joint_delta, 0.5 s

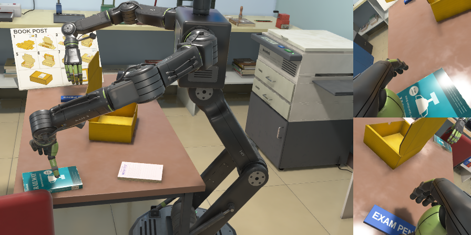R joints 89 46 -114 55 142 -79 -100, 503 -321 108, -11 0 -99, -14 99 1, 68, tips 15 5 125, 21 88 125, 4 89 125, -12 89 121, -27 91 109. L joints 82 56 -110 58 143 -64 -88, 502 376 66, -9 -4 -99, -31 95 -1, 96, tips 15 26 115, 21 -119 116, 4 -120 117, -13 -121 113, -28 -116 93. Torso joints 434. Base. Camera 277 1547 762, -11 -91 -40, -99 9 8

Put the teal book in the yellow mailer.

R423473551439476505468501t500500500i500500500m499500500r500500500l500500500 L425471559441487498470500t500503498i500497497m500497498r500498498l500498498 T501 B500500500
